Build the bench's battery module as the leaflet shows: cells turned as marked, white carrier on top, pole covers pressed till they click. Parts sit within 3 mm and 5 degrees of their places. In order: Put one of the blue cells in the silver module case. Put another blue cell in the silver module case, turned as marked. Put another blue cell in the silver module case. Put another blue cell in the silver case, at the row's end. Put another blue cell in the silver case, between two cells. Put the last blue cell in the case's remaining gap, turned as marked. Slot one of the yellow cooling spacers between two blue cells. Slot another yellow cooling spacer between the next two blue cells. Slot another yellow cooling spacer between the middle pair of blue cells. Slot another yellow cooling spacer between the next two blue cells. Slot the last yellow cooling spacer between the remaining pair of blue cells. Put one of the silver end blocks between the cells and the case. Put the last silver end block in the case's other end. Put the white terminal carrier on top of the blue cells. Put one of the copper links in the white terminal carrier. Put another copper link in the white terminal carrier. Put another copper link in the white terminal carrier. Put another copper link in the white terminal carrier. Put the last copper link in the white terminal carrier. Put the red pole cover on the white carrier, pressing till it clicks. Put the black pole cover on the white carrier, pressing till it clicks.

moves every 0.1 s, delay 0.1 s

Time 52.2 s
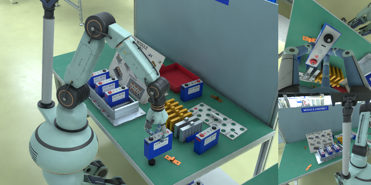C534 R518754539500600500446500584026t500463646i508511641m492511641e459640578

B500471500
B500474500
B500477500
B501481501
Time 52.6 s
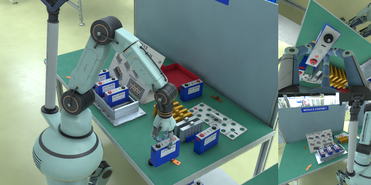C534 R524754529500600500446500584026t500463646i508511641m492511641e466640567

B501484501
B500488500
B500491500
B500495500
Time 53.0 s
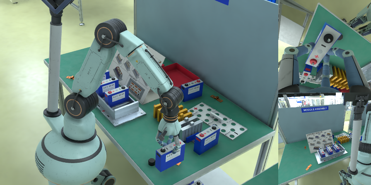C534 R529754522500600500446500584026t500463646i508511641m492511641e470640561

hold
hold
hold
hold
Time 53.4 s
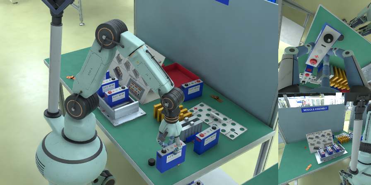C534 R530754521500600500446500584026t500463646i508511641m492511641e471640560

hold
R500488505
R501480513
R502476526
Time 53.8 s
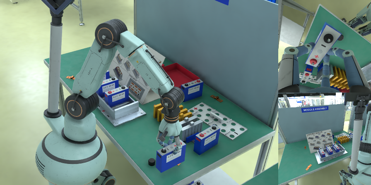C534 R530752521500600500446500584026t500463646i508511641m492511641e470640560

R503476538
R502478547
R499482549
R495485551
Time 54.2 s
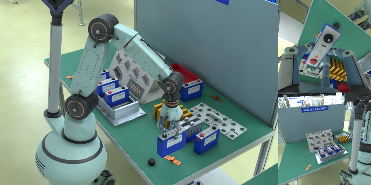C534 R531744534500600499446501584026t500463646i508511641m492511641e462637567

R491487552501501500500
R488489552
R485490552
R481491551
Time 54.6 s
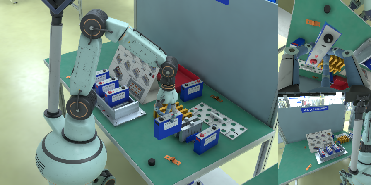C534 R528739559500600499446501584026t500463646i508511641m492511641e452635572

R478492549
R474493548501500500500
R472494545
R469496545
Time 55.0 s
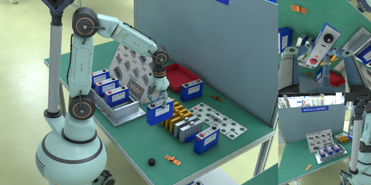C534 R520736579501600499446501584026t500463646i508511641m492511641e443633571

R467497544
R465497542
R464498539
R462500538502500501500
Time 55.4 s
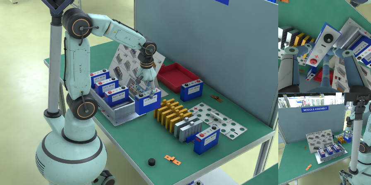C534 R505736600501600499446501584026t500463646i508511641m492511642e436632566

R459502538
R459503535
R459505532
R461508530
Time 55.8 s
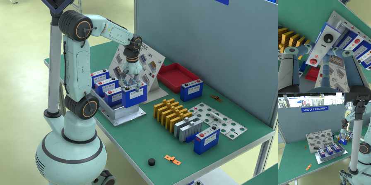C534 R488738617501600500446500584026t500463646i508511641m492511642e437632561

R464512526
R474513518
R485513510
R494507504
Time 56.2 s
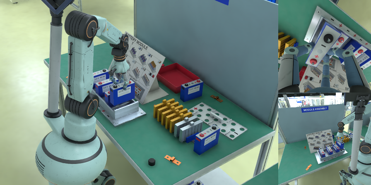C534 R474743628501600500446500584026t500463646i508511641m492511642e442633562

R498500501
R500497500500501500500
hold
hold
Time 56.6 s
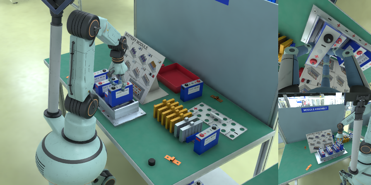C534 R472746629500600501447500585026t500463646i508511641m492511642e443633564

R501500499502500497500
R502503497504500494500
R500506496504500494500
R498507497503500496500
